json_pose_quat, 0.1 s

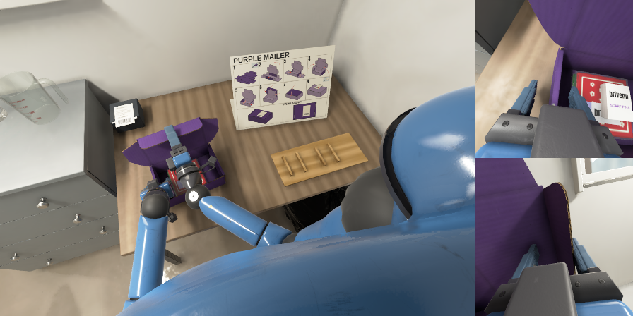R 579 -19 993, 98 2 19, -19 0 98, 65. L 519 94 816, 67 0 -74, 0 -100 0, 65. Base. Camera 90 -28 1599, 46 -21 -86, -42 -91 0
{"right": {"position": [0.579, -0.019, 0.993], "rotation": [0.541, 0.444, 0.454, 0.552], "gripper": 0.065}, "left": {"position": [0.519, 0.094, 0.816], "rotation": [0.001, -0.933, -0.002, -0.361], "gripper": 0.065}, "base": [0.000, 0.000, 0.000]}

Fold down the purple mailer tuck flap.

{"right": {"position": [0.580, -0.019, 0.992], "rotation": [0.542, 0.444, 0.453, 0.551]}}
